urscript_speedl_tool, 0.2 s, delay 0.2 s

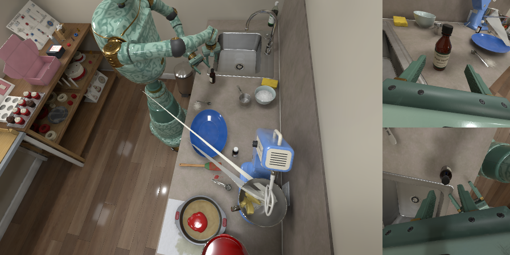R 22 999 1025, 1 100 0, -97 1 -26, 46. L -36 1138 1089, 61 22 -76, -78 0 -62, 82. Base. Camera 2130, -10 88 46, 99 12 0

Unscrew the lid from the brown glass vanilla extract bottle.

speedl(in_tool([0.000, 0.000, 0.000, 0.00, 0.00, 0.00]), a=5) # right
rq_move(147) # right
speedl(in_tool([-0.020, -0.029, 0.150, 0.00, 0.00, 0.00]), a=5) # left
rq_move(72) # left
set_base([0.000, 0.000, 0.00])
